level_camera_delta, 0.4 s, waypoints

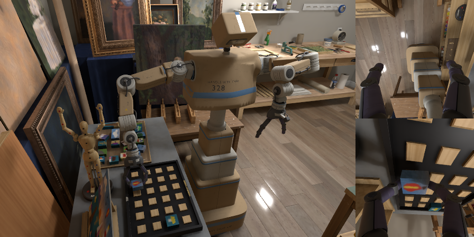R -186 842 803, 13 93 -35, 94 0 33, 46, tips 0 -31 146, 0 31 146. L 476 625 938, 0 100 0, -97 0 -25, 126, tips 0 75 146, 0 -74 147. Base. Camera 1648, 1 50 86, 100 -2 0

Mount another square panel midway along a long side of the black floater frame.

R501502483499510500485t500509498i500486497 L500500501500500500500 B500500500
